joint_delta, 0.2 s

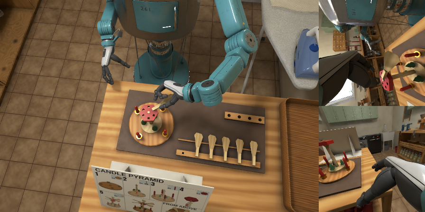R joints -28 0 -3 144 6 -49 52, 367 -168 86, 46 59 -66, 81 -58 4, 96, tips 15 -12 123, 21 106 124, 4 106 125. L joints 77 24 -52 70 112 -82 -120, 561 43 246, 40 -59 -70, 81 59 -3, 14, tips 15 -27 125, 16 -67 126, 7 -43 73. Torso joints 302. Base. Camera 852 85 1034, -33 -5 -94, -7 100 -3

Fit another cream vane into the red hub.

R500499499500499500500500 L519537497526505520538499t500501500i500500500m500500500
